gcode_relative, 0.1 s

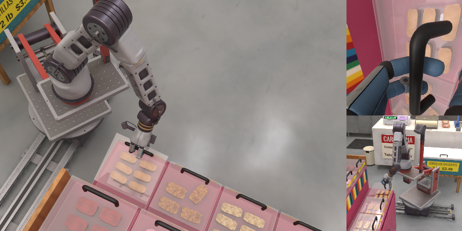R 713 59 853, 31 -48 -82, -44 69 -58, 46, tips 18 32 102, 18 94 136, -18 94 136, -18 22 110. Base. Camera 1114 -165 2153, -33 32 -89, 54 83 9

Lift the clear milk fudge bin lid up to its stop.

G91 G1 X0.0 Y0.0 Z0.0 A0.0 B0.0 C0.0 S43.4
M100 (ring) 0.0 -3.1 9.2
